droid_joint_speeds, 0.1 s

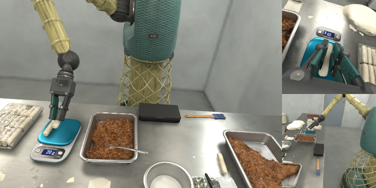R joints 130 46 19 111 34 32 106, 830 -393 101, 71 -5 -70, -8 -100 -1, 15. Torso joints 592. Camera 1411 -107 598, -84 4 -54, 0 100 8

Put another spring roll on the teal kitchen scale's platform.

[-0.09, 0.00, 0.05, -0.04, -0.05, 0.01, 0.02, 0.87, -0.002]
